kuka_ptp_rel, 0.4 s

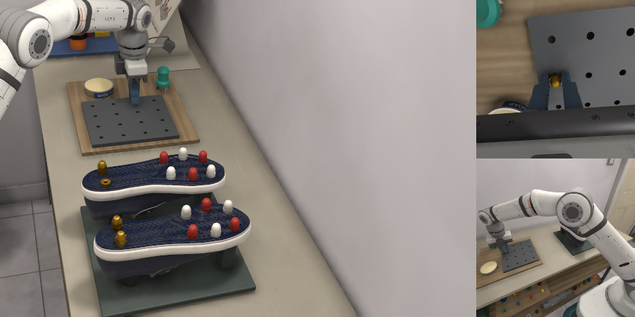R joints -45 44 66 0 70 45, 529 473 817, 1 0 -100, 1 -100 0, 17. Torso joints 294. Base. Camera 281 -868 1663, 30 74 -60, 95 -31 10

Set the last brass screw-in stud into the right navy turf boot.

PTP_REL {A1 0.00, A2 -0.25, A3 -0.47, A4 0.00, A5 0.70, A6 -0.01}
GRIP(0.0)
